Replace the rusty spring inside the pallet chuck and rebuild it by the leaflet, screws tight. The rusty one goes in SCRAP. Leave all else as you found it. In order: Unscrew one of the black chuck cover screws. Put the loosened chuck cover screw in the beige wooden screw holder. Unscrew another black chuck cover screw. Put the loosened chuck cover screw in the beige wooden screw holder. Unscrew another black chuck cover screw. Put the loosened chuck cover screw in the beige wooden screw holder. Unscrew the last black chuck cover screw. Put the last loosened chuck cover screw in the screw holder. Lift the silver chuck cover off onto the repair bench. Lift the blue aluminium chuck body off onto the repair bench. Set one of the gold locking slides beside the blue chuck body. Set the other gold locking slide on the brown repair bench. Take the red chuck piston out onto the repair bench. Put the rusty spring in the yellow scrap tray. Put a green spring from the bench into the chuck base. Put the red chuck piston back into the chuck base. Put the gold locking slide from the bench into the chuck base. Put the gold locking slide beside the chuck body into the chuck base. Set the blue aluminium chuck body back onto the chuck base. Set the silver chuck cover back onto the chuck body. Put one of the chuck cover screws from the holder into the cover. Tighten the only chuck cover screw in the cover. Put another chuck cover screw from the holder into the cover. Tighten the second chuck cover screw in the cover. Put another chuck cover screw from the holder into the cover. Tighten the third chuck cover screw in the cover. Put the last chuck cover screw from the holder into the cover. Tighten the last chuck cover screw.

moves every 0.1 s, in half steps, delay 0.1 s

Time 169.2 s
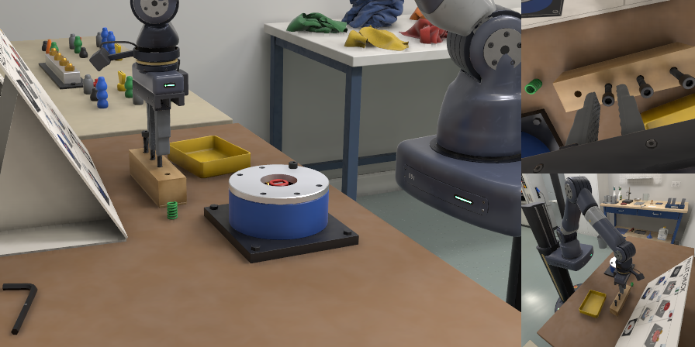C519 R463599567500600501458500591022e531489573

hold
hold
R502496501500504500500
R500482500500516500500
R504468499498530499500
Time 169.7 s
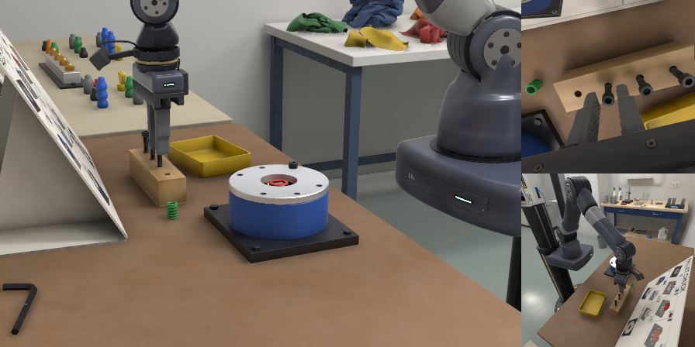C519 R463598567501600501461500592022e531489573

R522460491498546499500
R545460482500560500500
R567474473500562500500
R580492467500562500503
R587498463500564500500
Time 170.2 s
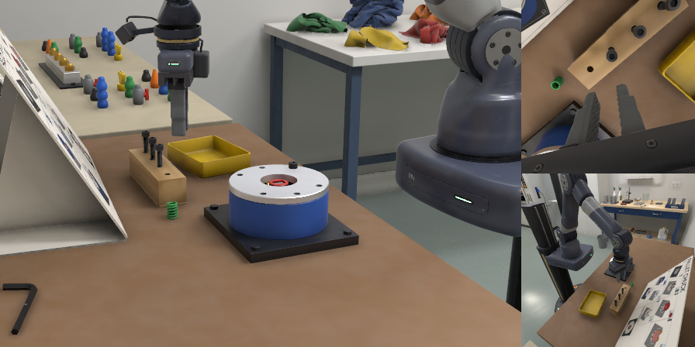C519 R474590562500600500510500600022e540482572

R588498461498564499500
R587500463498562499500
R587500463500562500500
R590500462500564500500
R586500463498564499500
